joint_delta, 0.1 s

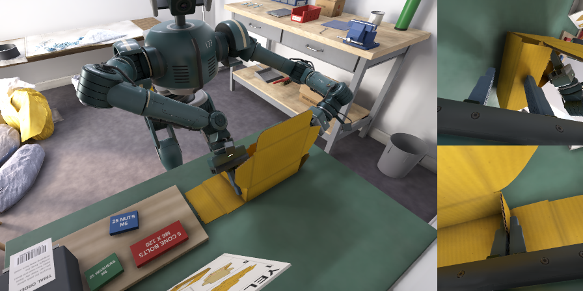R joints 110 25 -125 107 -130 59 -79, 559 -105 23, 68 -1 -73, -2 -100 0, 2. L joints 60 44 -51 82 -70 77 -152, 529 149 57, 2 -77 -63, -1 -63 77, 47. Torso joints 280. Base. Camera 890 -380 580, -63 39 -67, 54 84 -1

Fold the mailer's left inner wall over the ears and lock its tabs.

R494498498500489495504498 L545475458515460501561499 B500500500
